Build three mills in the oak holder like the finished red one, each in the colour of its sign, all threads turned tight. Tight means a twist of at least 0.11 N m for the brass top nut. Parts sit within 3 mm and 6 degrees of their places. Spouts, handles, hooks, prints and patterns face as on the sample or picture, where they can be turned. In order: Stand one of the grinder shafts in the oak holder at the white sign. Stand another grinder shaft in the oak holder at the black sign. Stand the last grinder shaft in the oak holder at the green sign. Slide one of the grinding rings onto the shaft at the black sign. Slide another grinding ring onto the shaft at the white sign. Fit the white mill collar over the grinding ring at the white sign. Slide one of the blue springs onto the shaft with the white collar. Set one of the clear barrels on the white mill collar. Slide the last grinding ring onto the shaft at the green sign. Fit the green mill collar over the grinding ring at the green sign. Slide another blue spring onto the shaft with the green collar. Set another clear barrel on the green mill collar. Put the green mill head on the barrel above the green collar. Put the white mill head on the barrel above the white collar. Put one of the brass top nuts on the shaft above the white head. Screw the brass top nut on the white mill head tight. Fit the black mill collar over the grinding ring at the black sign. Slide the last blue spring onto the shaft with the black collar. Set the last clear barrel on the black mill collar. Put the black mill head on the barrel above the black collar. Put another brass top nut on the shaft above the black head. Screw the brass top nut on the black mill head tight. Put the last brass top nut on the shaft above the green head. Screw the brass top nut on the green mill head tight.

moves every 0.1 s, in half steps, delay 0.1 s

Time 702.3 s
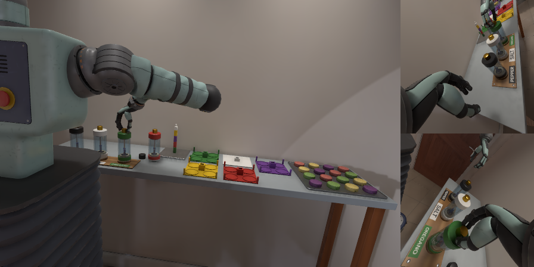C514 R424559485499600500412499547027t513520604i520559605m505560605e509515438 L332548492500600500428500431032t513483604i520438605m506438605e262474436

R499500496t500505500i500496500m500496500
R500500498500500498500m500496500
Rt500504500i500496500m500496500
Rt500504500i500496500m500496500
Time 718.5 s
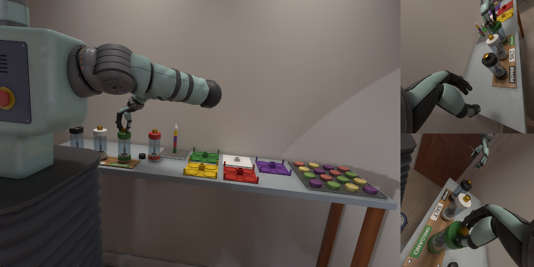C514 R424559485499600499412500547018t513524605i520555605m505554605e509512439 L332548492500600500428500431032t513483604i520438605m506438605e262474436

R500498498i500496500m500501500
Rt501508498i500499499m500497498
R502498498t501516495i499496498m500492497
Rt501513497i499497499m500494498
R502496498500504500500t501513497i499495499m500493498
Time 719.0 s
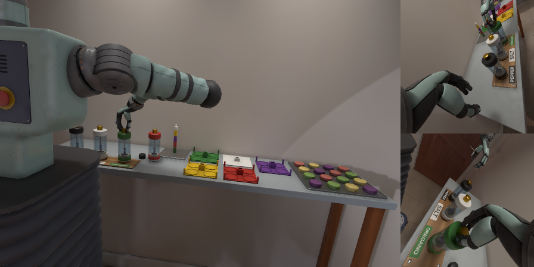C514 R424559485500600500412500547016t513525604i520553605m505553605e509512439 L332548492500600500428500431032t513483604i520438605m506438605e262474436

R500496498500518500500
R500498498500534500500t501513496i499494498
R499498496500544500500
R502498498500544500500
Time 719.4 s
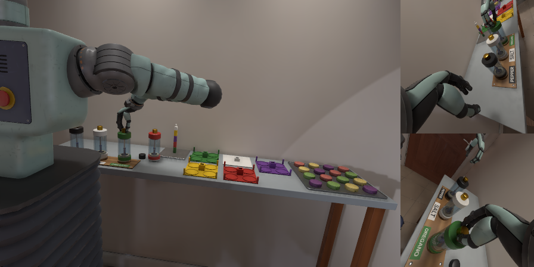C514 R424559485500600499419500558015t512525604i520553605m506553605e509512438 L332548492500600500428500431032t513483604i520438605m506438605e262474436

R502496498500544500500
R500496498500542500500
R500496500502526500500t506514495m499490496
Rt507516494i499494498
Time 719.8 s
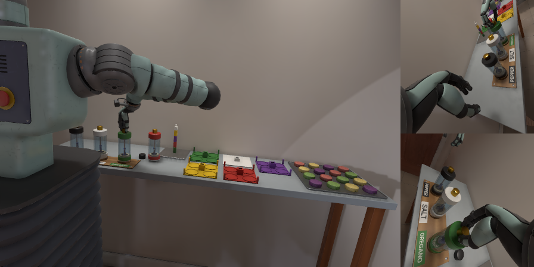C514 R424559485499600499442500581014t509526604i520552605m506554606e508514439 L332548492500600500428500431032t513483604i520438605m506438605e262474436

Rt508518494i498493498m498488495
hold
R502496498500504500500t509518494
R502496498500514500500m500489495
